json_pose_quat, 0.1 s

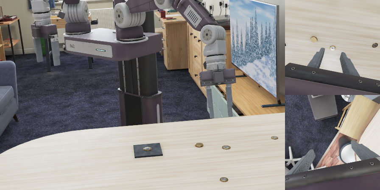R 402 60 243, 0 0 -100, 0 100 0, 110. L 207 745 101, 20 25 -95, -68 73 5, 48. Camera 1274 1464 584, -67 -68 -30, -70 72 -6
{"right": {"position": [0.402, 0.060, 0.243], "rotation": [0.000, 0.000, 1.000, -0.001], "gripper": 0.110}, "left": {"position": [0.207, 0.745, 0.101], "rotation": [0.142, -0.358, 0.919, 0.080], "gripper": 0.048}}

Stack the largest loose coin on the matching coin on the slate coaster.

{"left": {"position": [0.228, 0.777, 0.071], "rotation": [0.174, -0.425, 0.883, 0.099]}}
